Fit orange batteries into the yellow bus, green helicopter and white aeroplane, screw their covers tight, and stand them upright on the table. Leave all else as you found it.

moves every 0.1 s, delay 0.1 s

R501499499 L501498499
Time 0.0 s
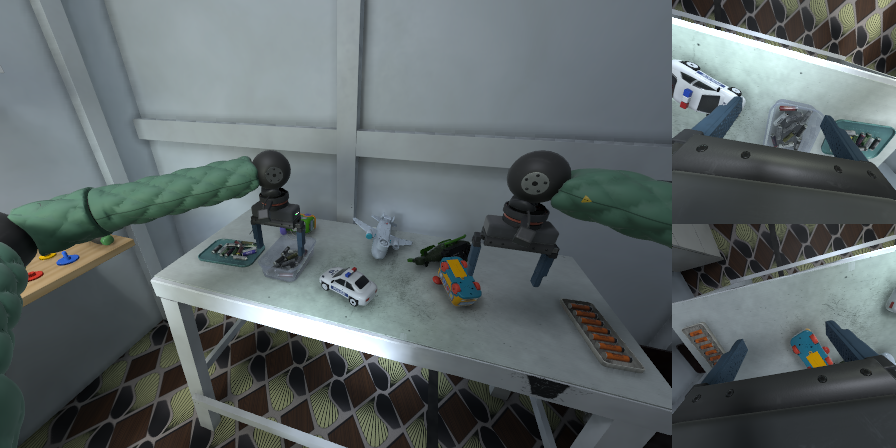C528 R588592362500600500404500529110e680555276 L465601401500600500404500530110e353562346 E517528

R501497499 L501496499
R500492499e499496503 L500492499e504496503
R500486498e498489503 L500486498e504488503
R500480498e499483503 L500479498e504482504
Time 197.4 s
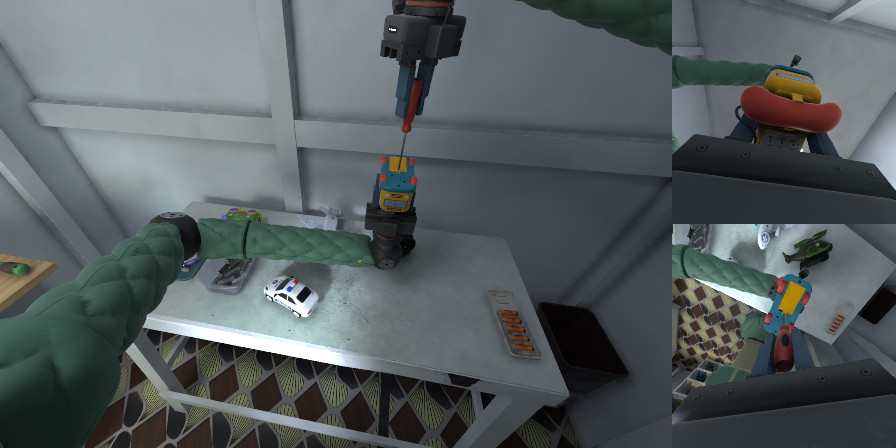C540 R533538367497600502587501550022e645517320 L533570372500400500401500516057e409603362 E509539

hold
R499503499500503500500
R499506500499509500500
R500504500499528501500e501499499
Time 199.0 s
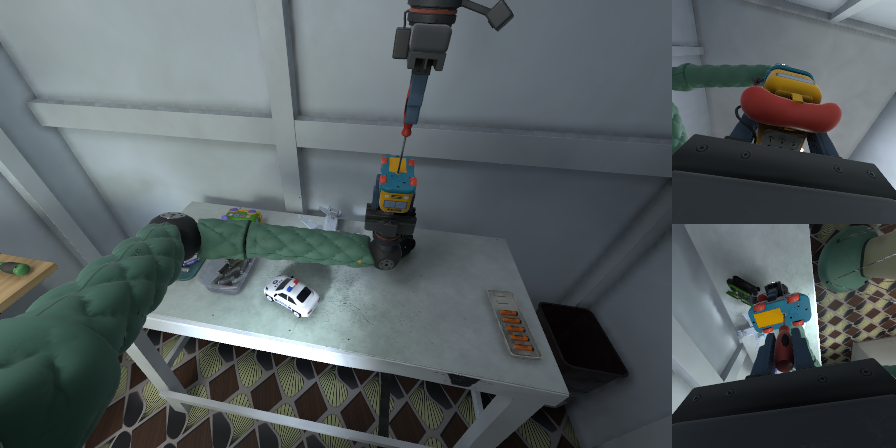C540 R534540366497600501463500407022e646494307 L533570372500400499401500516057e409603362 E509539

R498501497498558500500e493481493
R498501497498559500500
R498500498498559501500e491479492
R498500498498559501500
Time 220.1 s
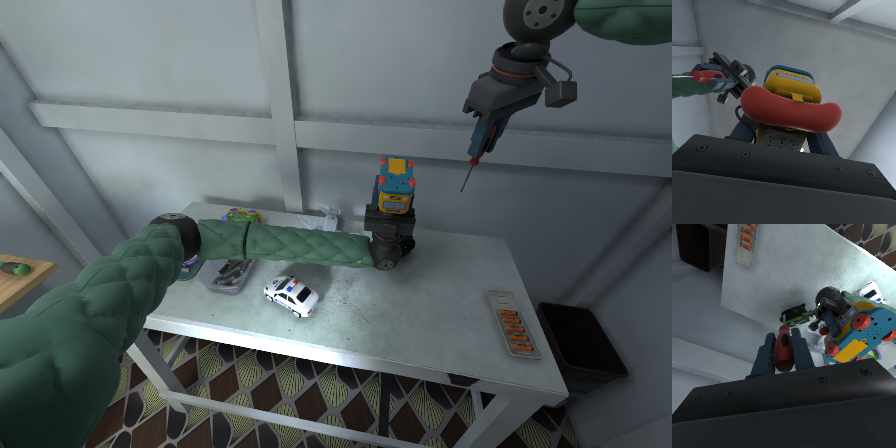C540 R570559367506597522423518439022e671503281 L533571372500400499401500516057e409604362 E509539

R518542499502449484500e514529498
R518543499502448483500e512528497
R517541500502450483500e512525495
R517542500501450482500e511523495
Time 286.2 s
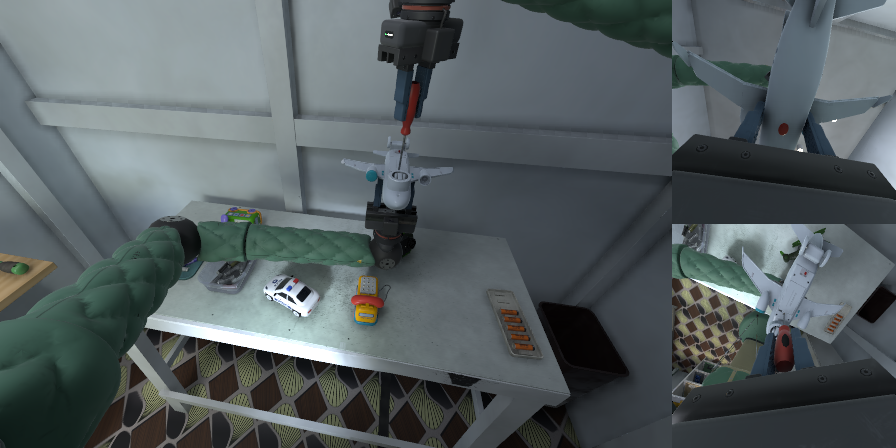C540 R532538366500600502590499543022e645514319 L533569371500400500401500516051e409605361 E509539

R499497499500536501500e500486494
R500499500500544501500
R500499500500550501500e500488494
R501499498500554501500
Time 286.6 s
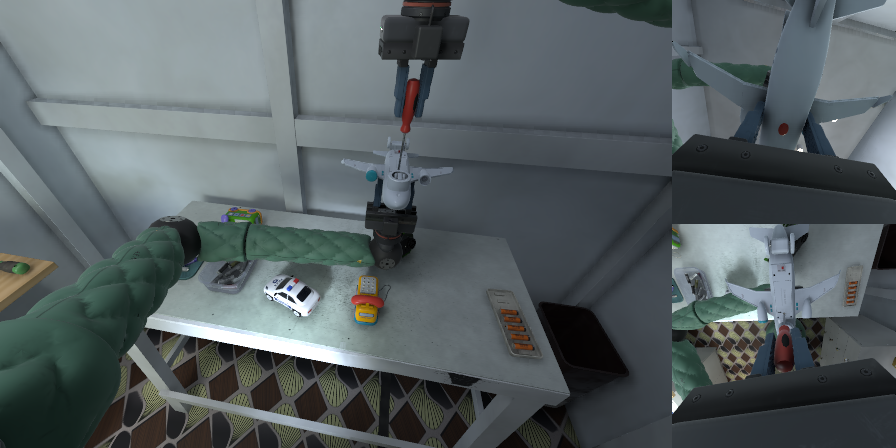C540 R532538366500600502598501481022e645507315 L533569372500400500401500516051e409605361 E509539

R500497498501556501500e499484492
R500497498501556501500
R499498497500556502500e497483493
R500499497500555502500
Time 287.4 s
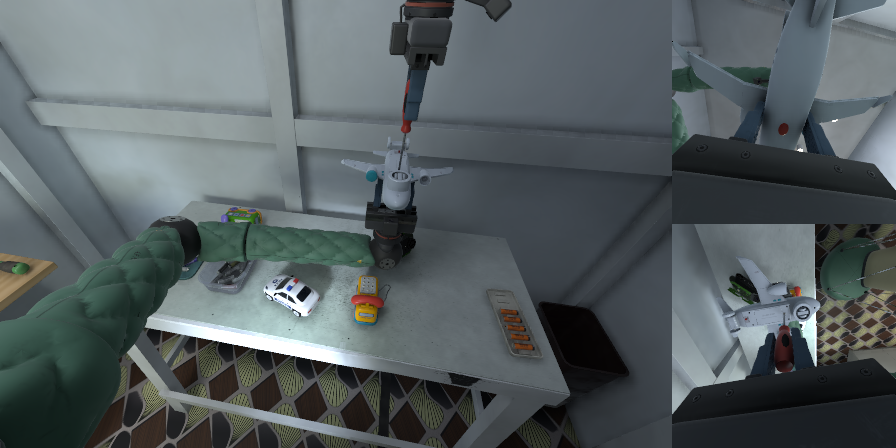C540 R533538366500600503473503404022e644490306 L533569372500400500401500516051e409605361 E509539

R499498498500554501500
R499499498500557502500e493484493
R498498498500558502500
R498498498500558502500e490480492
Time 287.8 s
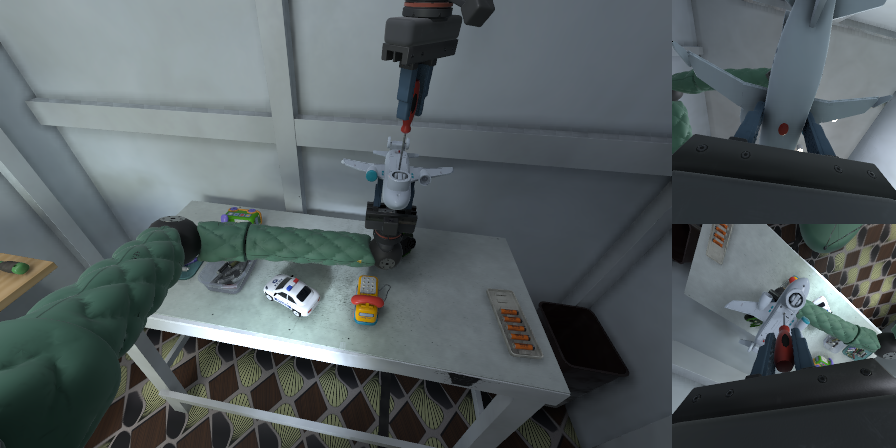C540 R532538365500600503411501455022e642482301 L533569372500400500401500516051e409605361 E509539

R498498498500559502500
R498498499500558501500e486477490
R498499499500557501500
R498498499500558502500e483476489
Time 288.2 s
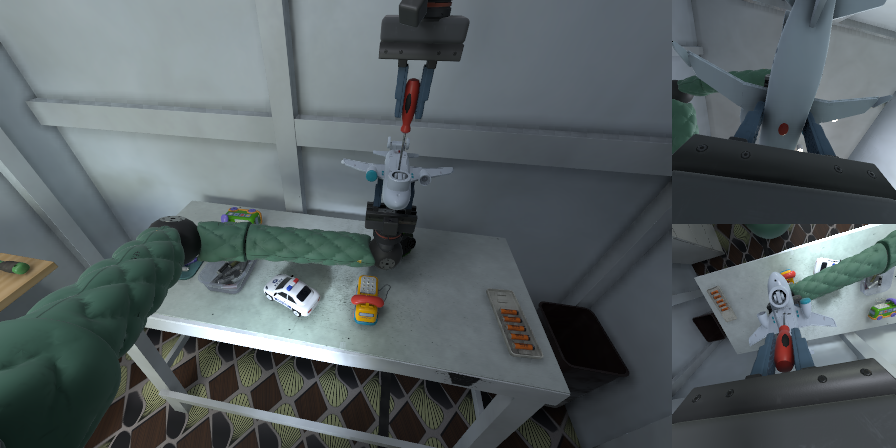C540 R532537365500600502409499541022e637470294 L533569372500400500401500516051e409605361 E509539

R499498499500558502500
R499498499500555501500e481476490
R499498500501538501500
R499498500501519500500
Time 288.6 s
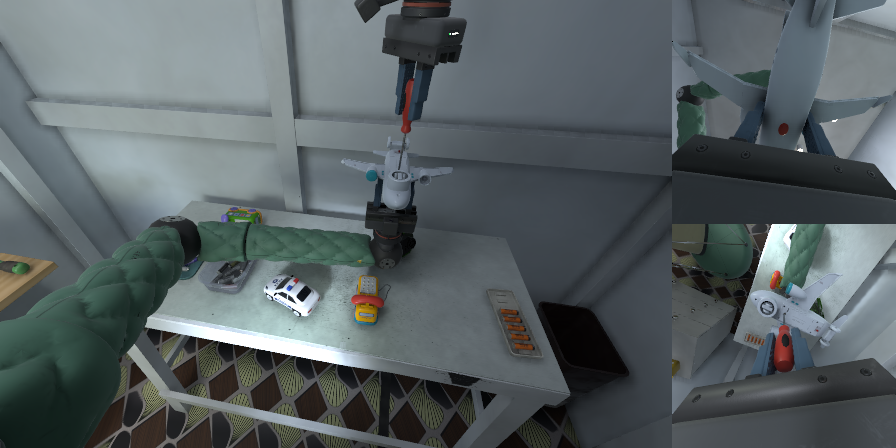C540 R532538366500600503460497592022e631460288 L533569372500400500401500516051e409605361 E509539

R500499499
R500499499500502500500
hold
hold
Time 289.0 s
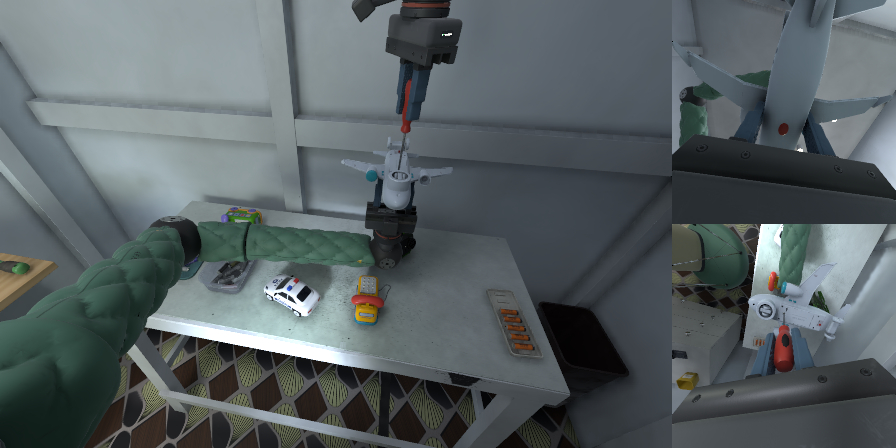C540 R532538366500600503467497594022e630459287 L533569372500400500401500516051e409605361 E509539

hold
hold
hold
R500498499
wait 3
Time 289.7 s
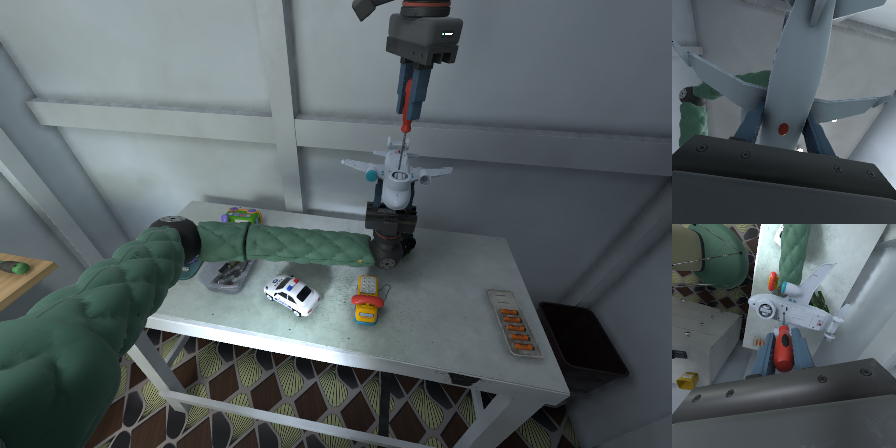C540 R532538366500600503467497594022e630459287 L533569372500400500401500516051e409605361 E509539

R499503499500497501500
R500507499500491501500
R501505498500472500500e509521518
R501503498500452499500e513528522
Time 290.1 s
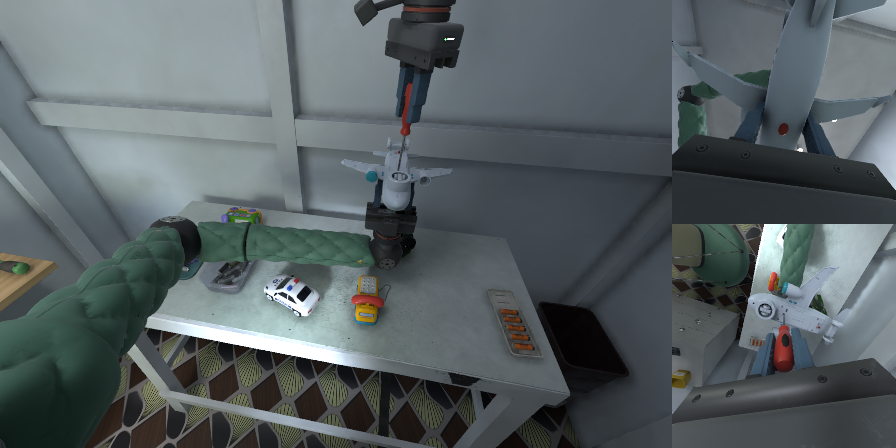C540 R532539366499600503448497586022e633463289 L533570372500400500401500516051e409606361 E509539

R500501498500443498500
R500501498500440498500e514534525
R500501498500440498500
R500501498500440499500e511532522
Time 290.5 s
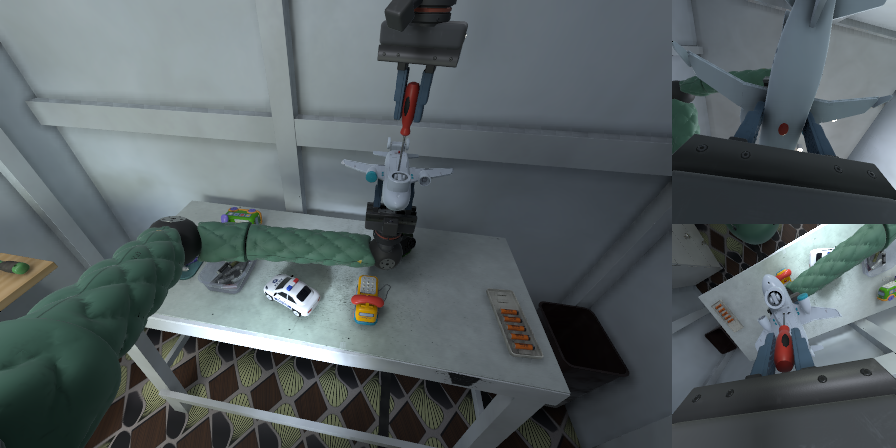C540 R532539365499600502401499517022e639475297 L533569372500400500401500516051e409605361 E509539

R501501498500441499500
R500501498501441498500e508530520
R500502499501440498500
R500501500500442498500e505529519
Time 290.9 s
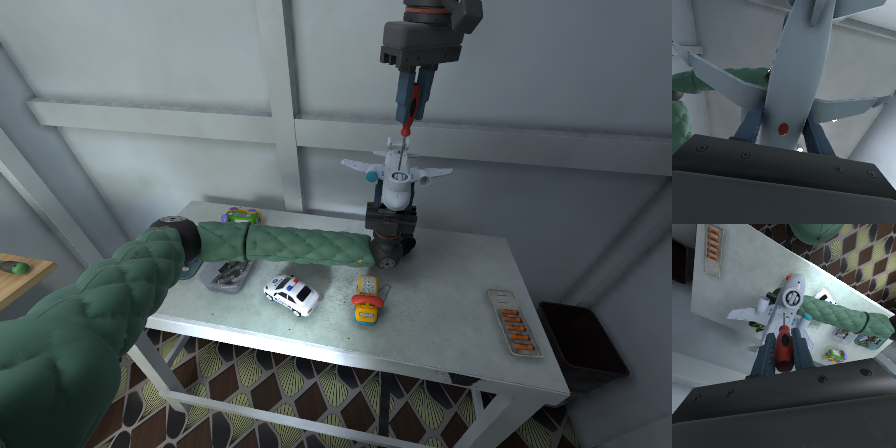C540 R533539365499600503424501435022e644486303 L533569372500400500401500516051e409605361 E509539

R500501500500440498500
R499500500501441498500e503527517
R499501499501441498500
R499500499501443498500e501525516
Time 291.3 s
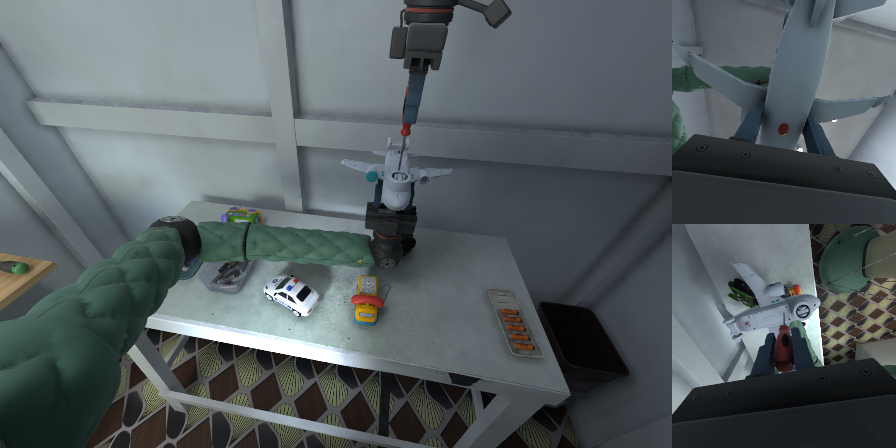C540 R533539366499600503501503400022e646496308 L533569372500400500401500516051e409605361 E509539

R499501500500444498500
R499500500500444498500e499524515
R499501500501444498500
R498500499501443498500e498523514
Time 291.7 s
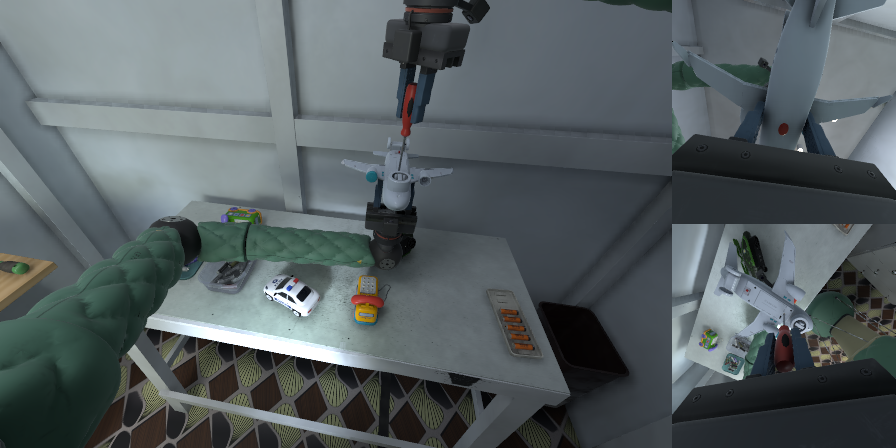C540 R533539366499600502574502433022e646505313 L533569372500400500401500516051e409605361 E509539

R498501499501443498500
R498500499501444498500e498523513
R498501499501444499500
R498500499501443499500e497523512
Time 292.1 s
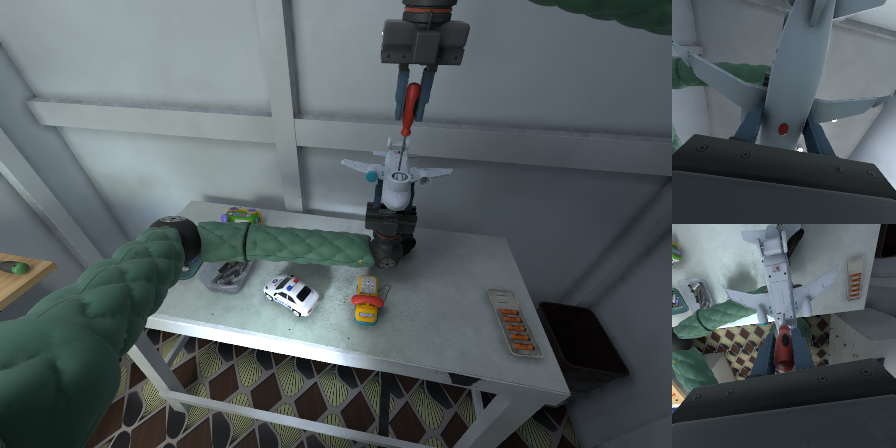C540 R532539366499600502599501512022e646513318 L533569372500400500401500516051e409605361 E509539

R498498499500456499500
R499493498500478499500
R499492498501507500500
R499494498500534501500e500490496
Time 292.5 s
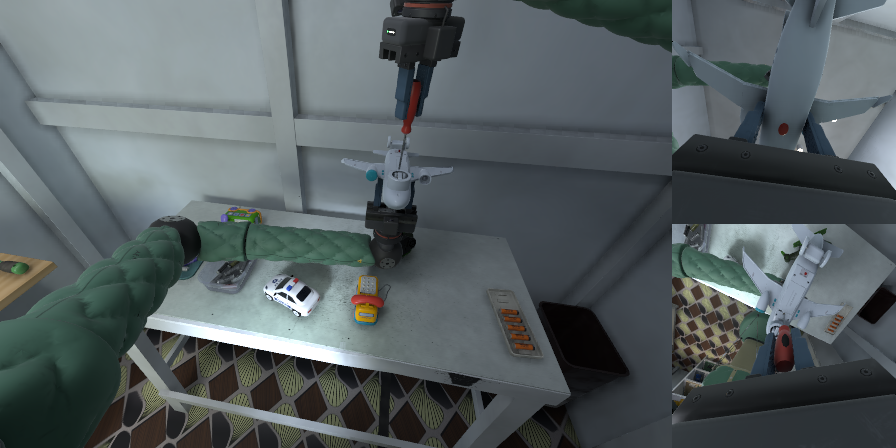C540 R532537366499600503590500543022e645515319 L533569371500400500401500516051e409605361 E509539

R500497499499550501500e500485494
R500497499500556501500
R500498499500556501500e500485493
R500499499499556501500
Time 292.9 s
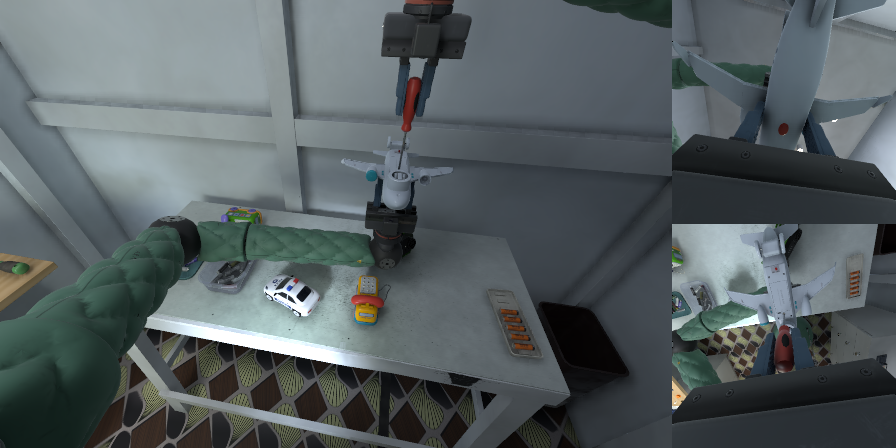C540 R533537366499600502594502467022e646507315 L533569372500400500401500516051e409605361 E509539

R500498498500556502500e499485493
R500498498500555501500e499483492
R500498497499555501500
R499499497499557501500e497484493
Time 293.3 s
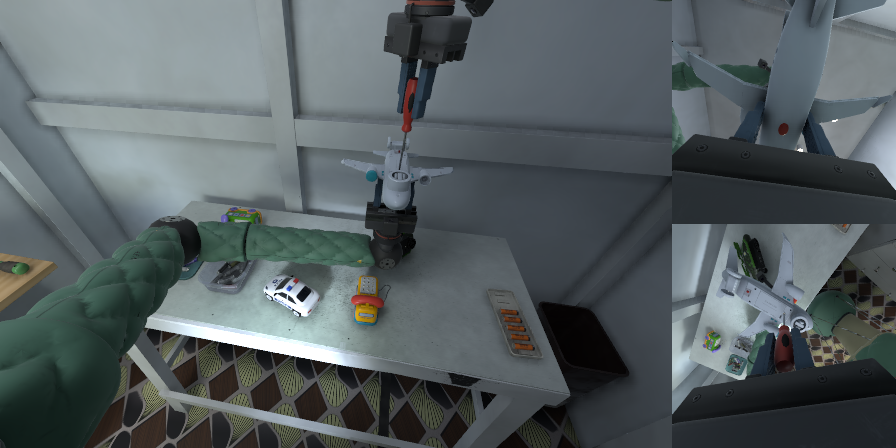C540 R533537366499600502539502408022e646499310 L533569372500400500401500516051e409605361 E509539

R499498498500558502500
R499498498500557502500e495481491
R499499498499558501500
R498498498499558501500e492480492
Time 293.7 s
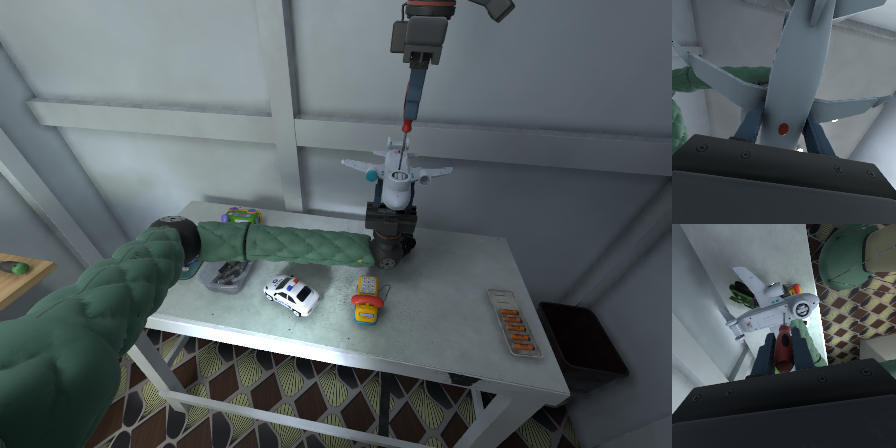C540 R533537365499600502455501411022e644489305 L533569372500400500401500516051e409605361 E509539

R498498498500559501500
R498498498500558501500e491479491
R498498498500559502500
R498498498500558502500e488478490
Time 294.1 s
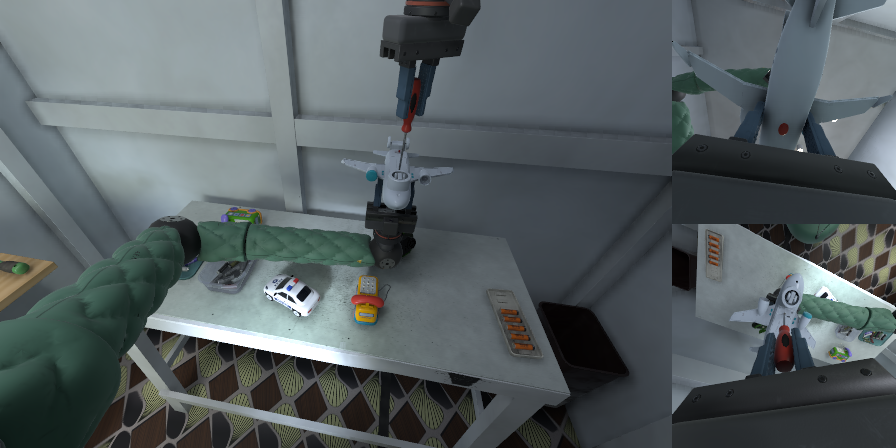C540 R533537365499600502402500479022e641478299 L533569372500400500401500516051e409605361 E509539

R498498499499558501500
R498498499499558501500e484476491
R498498499500557502500
R498498499500558501500e481475488
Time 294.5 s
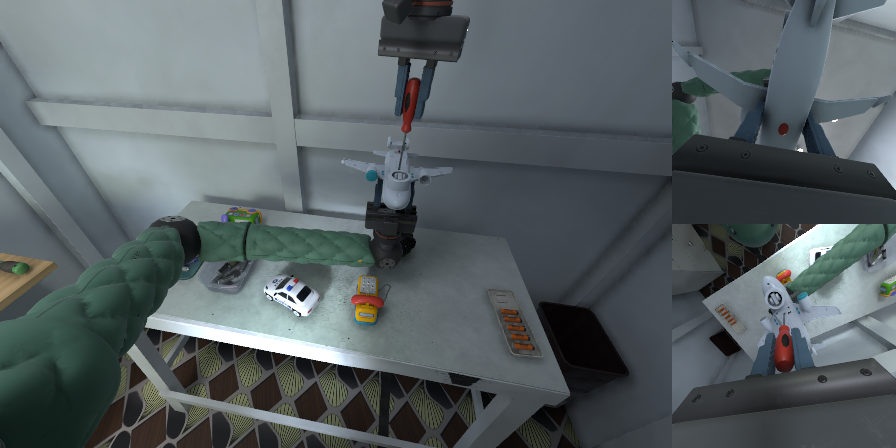C540 R532538365499600502421498561022e636467292 L533569372500400500401500516051e409605361 E509539

R499498499500553501500
R499498500500536501500
R499498499500518501500
R500499500500506500500
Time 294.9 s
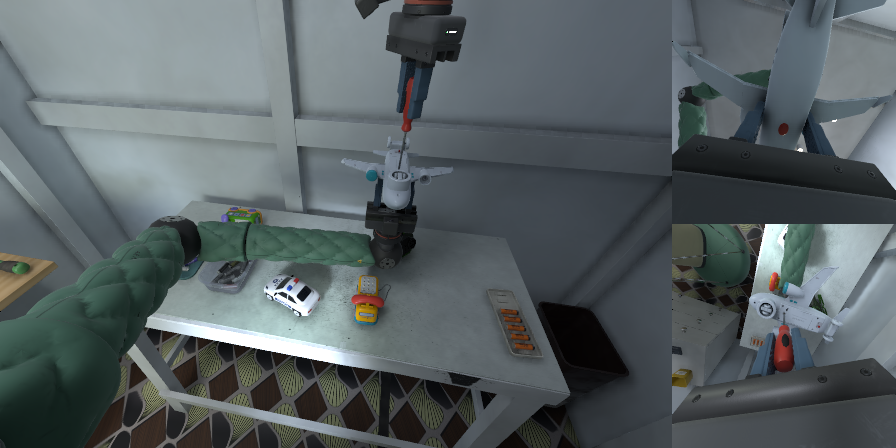C540 R532537366499600502465497594022e631459287 L533569372500400500401500516051e409605362 E509539

Re495500505
hold
hold
hold
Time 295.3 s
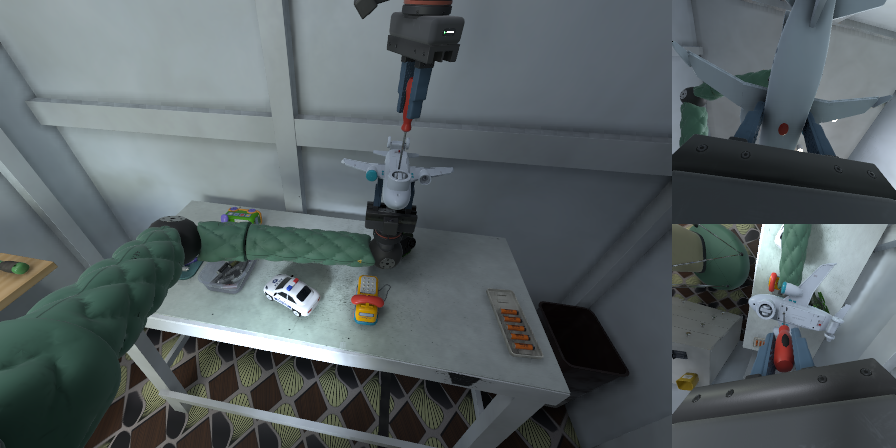C540 R532537366499600502466498594022e630458286 L533569372500400500401500516051e409605361 E509539

hold
R499503498501497500500
R499508498501491500500
R500506498501472499500
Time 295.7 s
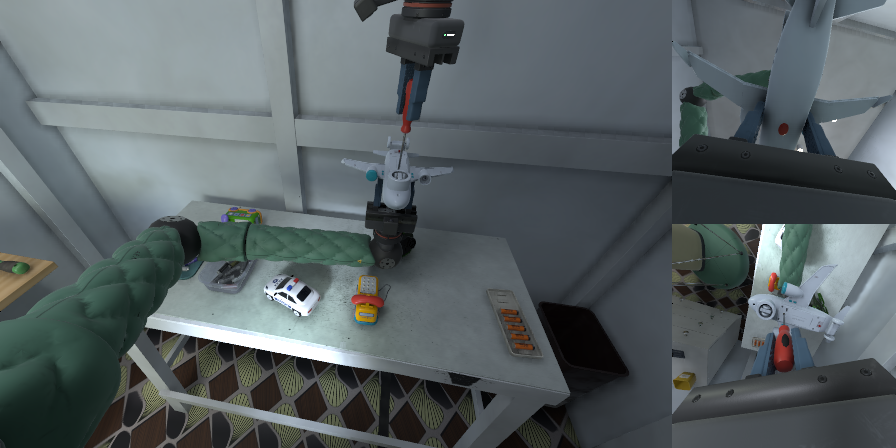C540 R532539366499600503461497592022e631459287 L533569372500400500401500516051e409605361 E509539

R501503498500452498500e515529523
R501502498500443498500
R501501498500441498500e515533524
R501501498500440498500e513532523
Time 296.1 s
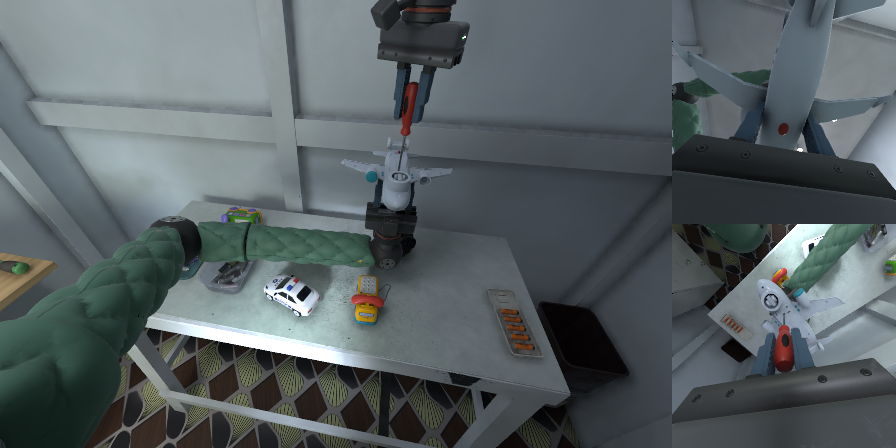C540 R532539365499600503407498537022e638471294 L533569372500400500401500516051e409605361 E509539

R500501498500442498500e511531522
R500501498500442498500e510531522
R500501499500441498500e508531521
R500501499500441498500
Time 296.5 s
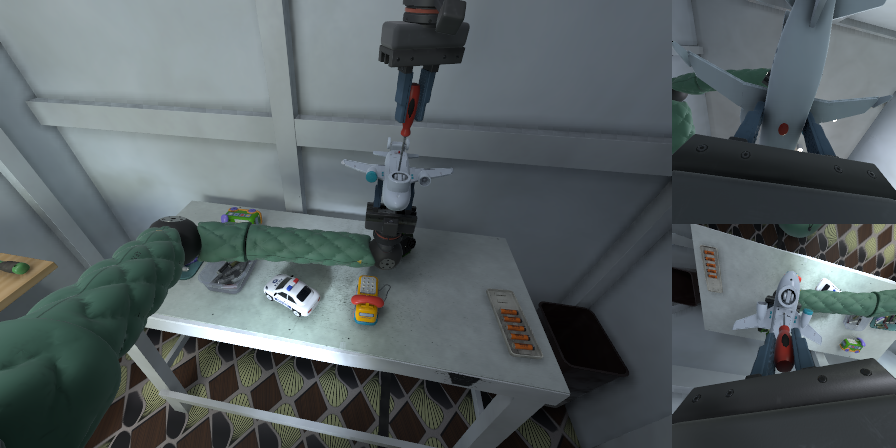C540 R533539365499600503412501453022e643482301 L533569372500400500401500516051e409605361 E509539

R500501499500442498500e505530520
R500500500500441498500e504527518
R499500499500443498500
R499501499501444498500e502527517
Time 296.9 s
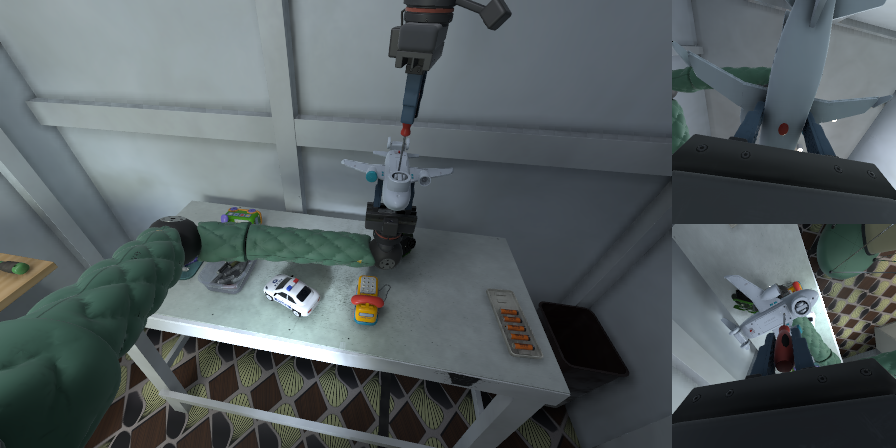C540 R533539366499600503479503402022e645492307 L533569372500400500401500516051e409605361 E509539

R499501500501444498500
R499501500500443498500e500525516
R499501500500445498500
R498501499501444498500e499524515
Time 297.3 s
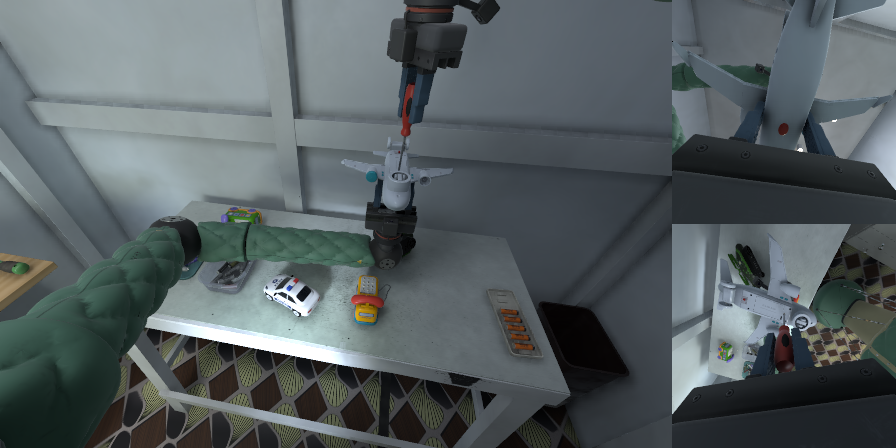C540 R533539366499600503557503418022e646501311 L533569372500400500401500516051e409605361 E509539

R498501499501443498500
R498500499501444498500e498523514
R498501499500443498500
R498501499501444498500e497523513
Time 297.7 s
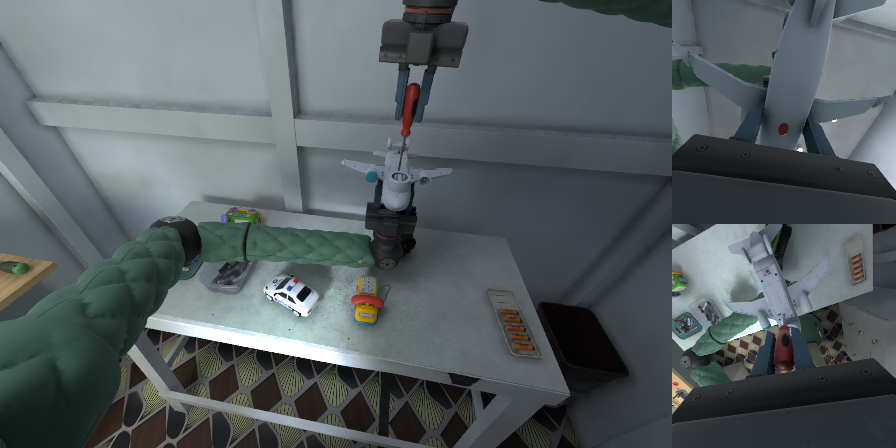C540 R533539366499600503599501489022e646510316 L533569372500400500401500516051e409606361 E509539

R498501499501444498500
R498498498500454499500e497518510
R499494498500475499500
R499492498500504500500
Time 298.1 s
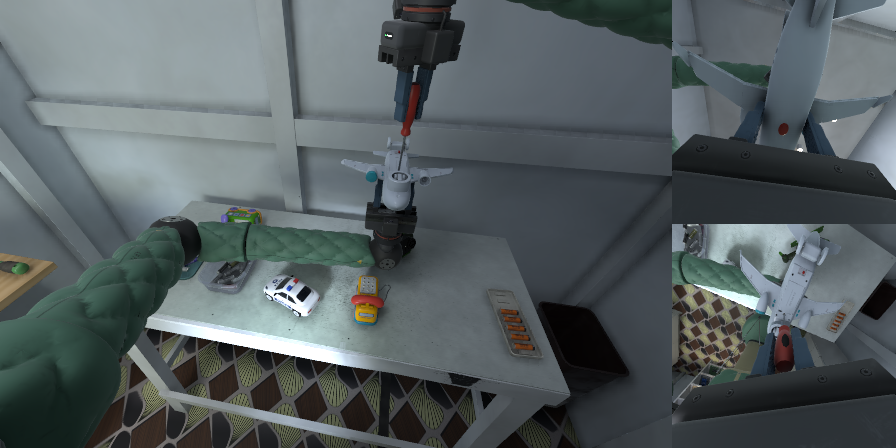C540 R532539366499600503587499549022e645514318 L533569371500400500401500516051e409605361 E509539

R499493498500532501500
R500496499500549501500e500487494
R501498499500555501500e501484492
R500498499500556502500
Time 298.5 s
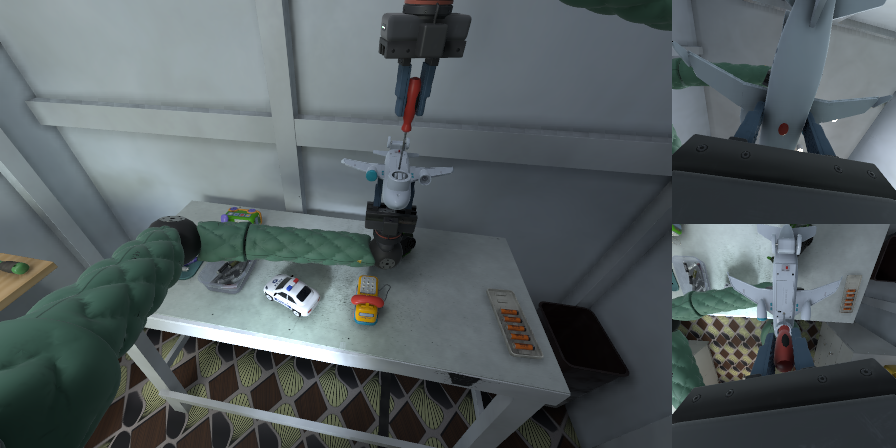C540 R533537366499600503599501489022e646508315 L533569372500400500401500516051e409605361 E509539

R500498498500555502500e500486493
R500499498499555502500e499484492
R500498498499556502500
R499499498500555501500e497484493
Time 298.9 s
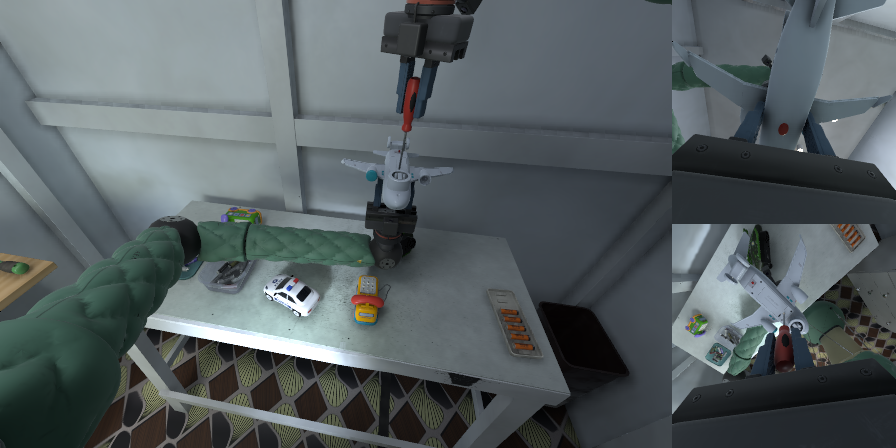C540 R533537366499600503558503419022e646500311 L533569372500400500401500516051e409605361 E509539

R499499498500556501500
R499498498500558502500e496482492
R499498498499559502500e495480491
R499498497499559502500
